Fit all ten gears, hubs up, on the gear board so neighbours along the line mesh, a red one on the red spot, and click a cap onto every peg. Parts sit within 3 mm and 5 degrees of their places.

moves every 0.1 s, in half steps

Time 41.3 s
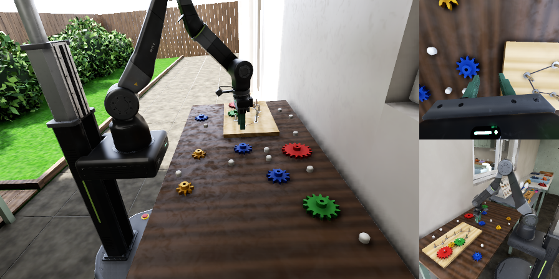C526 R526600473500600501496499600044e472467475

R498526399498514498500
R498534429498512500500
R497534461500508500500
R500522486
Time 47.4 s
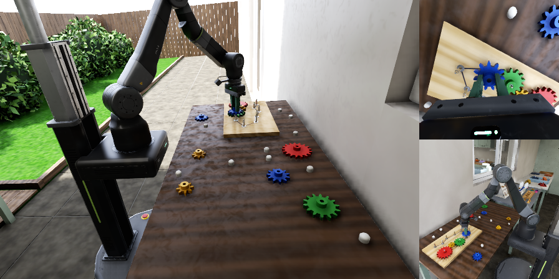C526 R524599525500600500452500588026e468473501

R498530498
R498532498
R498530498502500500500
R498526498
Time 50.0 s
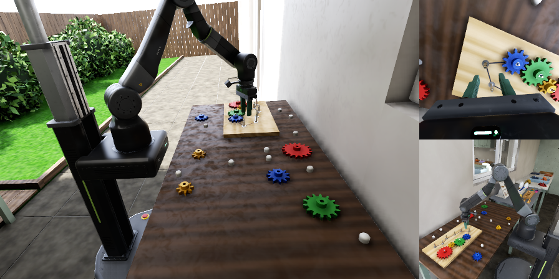C526 R537598507499600501463499593044e474474492

R559500411500514500500
R559500411498514498500
R559500411498514498500
R559502411500514500500
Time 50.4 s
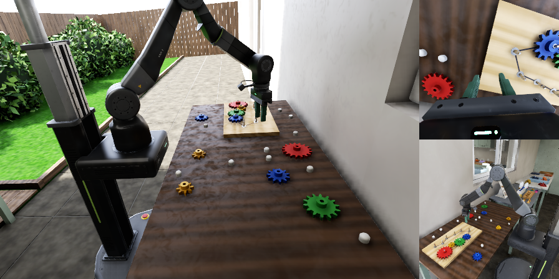C526 R550598488500600500473499596044e482477483

R559502411500516500500
R559502411498516500500
R558502413498514498500
R560504413500514498500
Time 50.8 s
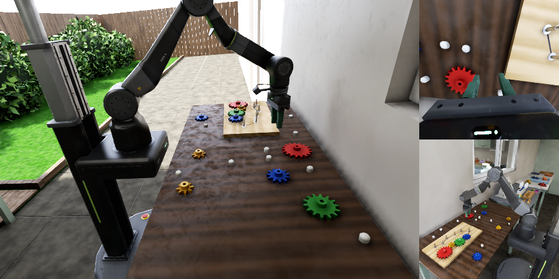C526 R563599469500600500484500599044e490482473

R558508413500514500500
R558520413500516500500
R554528419498514498500
R536532442498510498500
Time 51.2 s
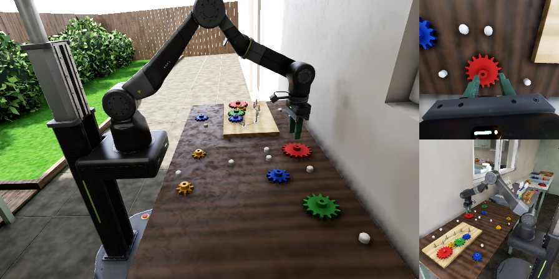C526 R575603451500600500495500600044e500491464

R518532470500508500500
R507522491
hold
R498500500498500498500
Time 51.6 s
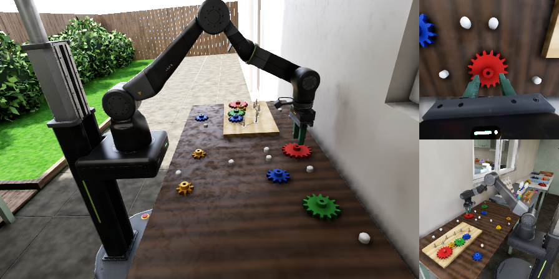C526 R577607448499600501498499600044e503495462

hold
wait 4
R498500502
hold
hold
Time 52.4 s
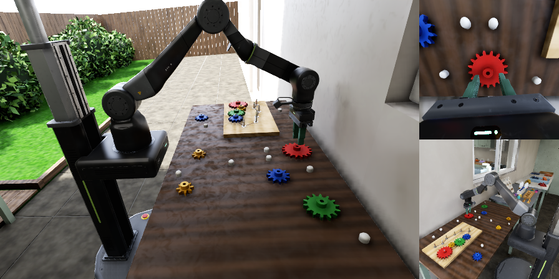C526 R577606449500600500498500600044e503495462

hold
R496526497
R495548495
R495546495
R496526497
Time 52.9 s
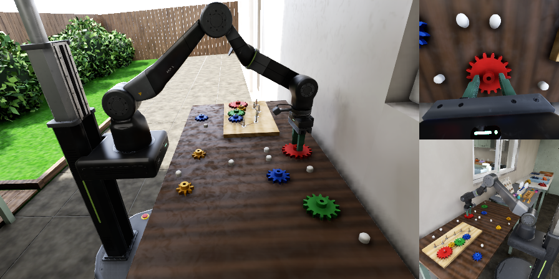C526 R576614448500600500498500600044e505499462

R498512500
hold
hold
R498500500500500500460
R498500500500500500460
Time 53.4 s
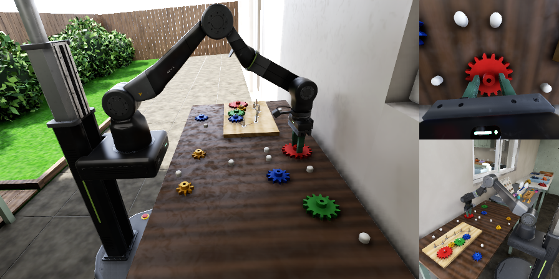C526 R576615448500600500498500600044e506499462

R498500500500500500460
R498500500500500500463
hold
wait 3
R498478500
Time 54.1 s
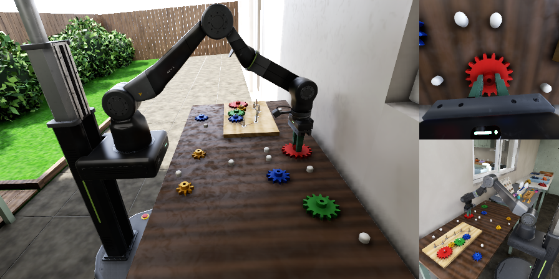C526 R576615448500600500498500600026e506499462

R493452505500498500500
R479430523500494500500
R461424547500492500500
R446436567500492500500
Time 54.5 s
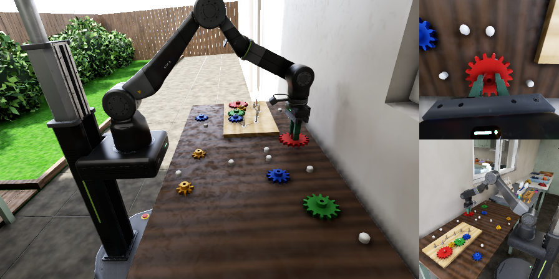C526 R572602453500600500494500600026e498489464

R437460580500492500500
R431480587500490500500
R429488589500490500500
R430494587502492502500
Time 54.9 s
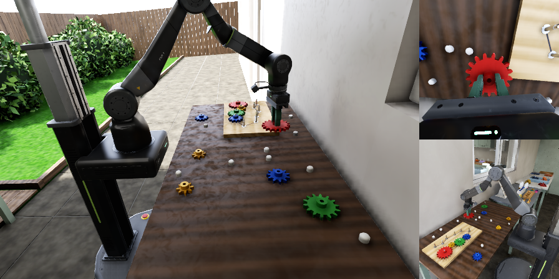C526 R560596469500600499488501599026e487479473

R430498587502492502500
R429502589500492500500
R429502589500492500500
R430502587502492500500
